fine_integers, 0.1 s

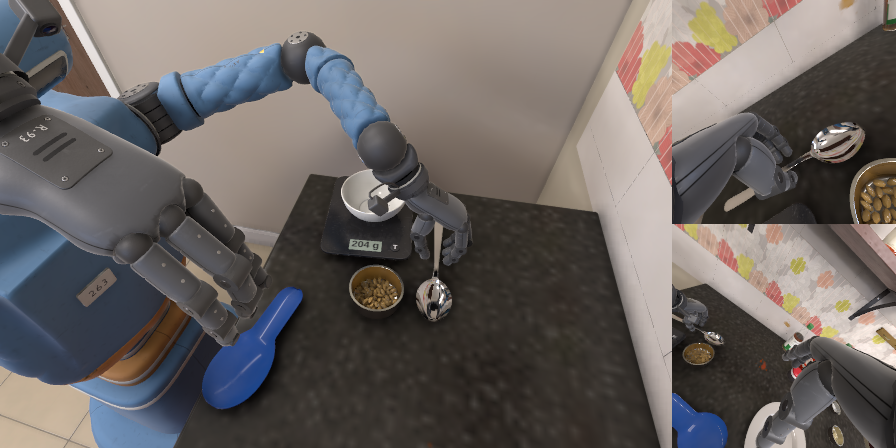R 540 -113 327, 0 0 -100, 100 0 0, 96, tips 17 -13 122, 29 106 124, 6 107 125, -18 107 121. L 721 194 37, 2 -10 -99, -99 -17 0, 21, tips 16 -28 123, 25 -66 125, 6 -66 124, -14 -66 121. Camera 720 -222 549, -28 62 -74, 94 34 -6
54025,-11325,32741,-22198,-22222,42,9600,1683,-1268,12194,2905,10594,12350,560,10698,12462,-1797,10677,12109,72072,19411,3697,23521,-19765,1212,2144,1648,-2780,12326,2523,-6583,12464,560,-6564,12441,-1432,-6649,12123

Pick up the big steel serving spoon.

54016,-11347,32724,-22201,-22225,27,9600,1682,-1267,12194,2905,10594,12351,560,10697,12462,-1797,10676,12109,72016,19396,5068,23522,-19757,1199,2130,1634,-2786,12327,2503,-6576,12461,560,-6577,12442,-1381,-6662,12126
